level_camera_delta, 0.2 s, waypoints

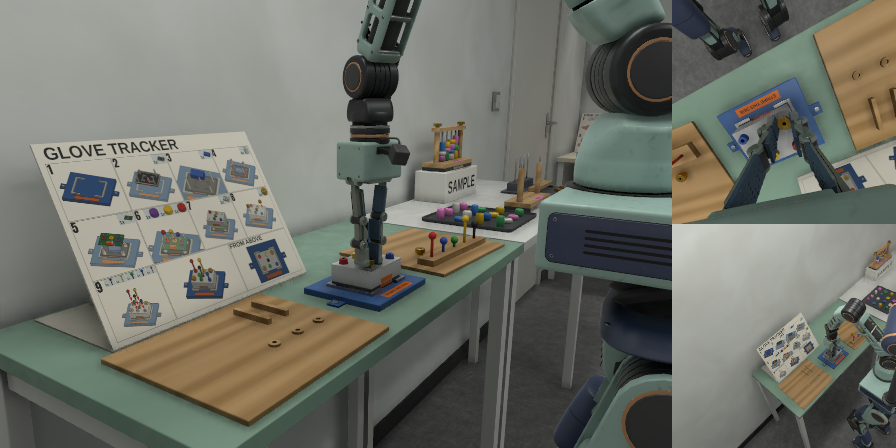R 56 246 903, 1 100 -2, -71 -1 -71, 20. Base. Camera 1147, 0 22 98, 100 -1 0

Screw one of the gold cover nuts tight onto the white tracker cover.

R500500500500499500515 B500500500
